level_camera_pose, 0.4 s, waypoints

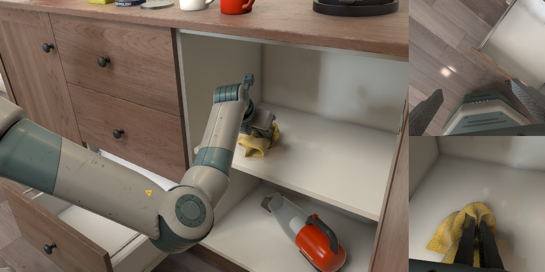R 146 534 954, 41 70 58, 81 2 -58, 8. L -707 404 937, 0 100 0, 99 0 12, 128. Camera 912, -3 49 87, 100 6 0
R537634488541570558581502442008 L323601484500600500599500512128

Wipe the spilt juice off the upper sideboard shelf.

R554636477546571553575501434004 L324601484500600500599500512128
